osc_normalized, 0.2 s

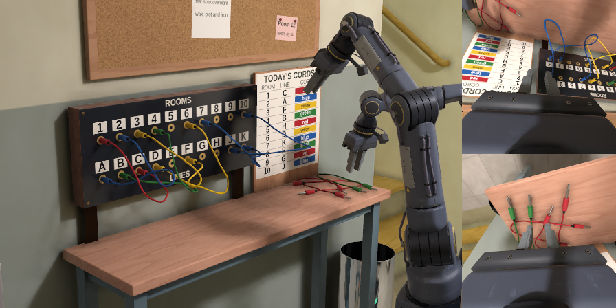R 492 -78 85, 26 -3 -97, 12 99 0, 25. L 483 161 364, 60 8 -79, -12 99 1, 26. Base. Camera -692 1628 630, 70 -68 -24, -70 -72 0

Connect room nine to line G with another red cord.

[-0.146, -0.080, -0.003, 0.000, -0.004, -0.070, 0.55, -0.179, 0.034, -0.003, -0.013, 0.049, -0.147, 0.53, 0.000, 0.000, 0.000]
